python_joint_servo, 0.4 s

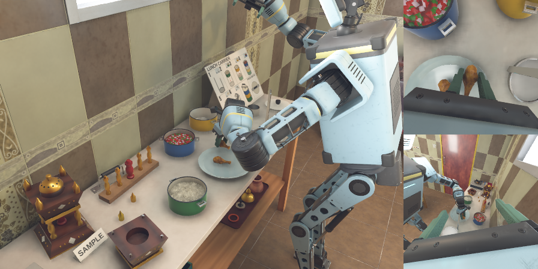R joints 102 23 -31 66 -56 94 -68, 528 -108 546, -21 94 -27, 87 31 40, 110. L joints 60 55 -60 121 -130 77 38, 442 241 57, 31 -12 -94, -36 -93 0, 32. Torso joints 466. Base. Camera -143 1324 846, 46 -72 -52, -84 -54 0
right.servo_j([1.778, 0.408, -0.534, 1.159, -0.982, 1.644, -1.182])
right.gripper.move(0.110)
left.servo_j([1.048, 0.965, -1.056, 2.106, -2.274, 1.338, 0.660])
left.gripper.move(0.032)
torso.move(0.466)
base.move(0.000, 0.000, 0.000)

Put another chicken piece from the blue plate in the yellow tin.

left.servo_j([1.273, 0.775, -1.034, 1.839, -2.042, 1.448, 0.311])
left.gripper.move(0.031)
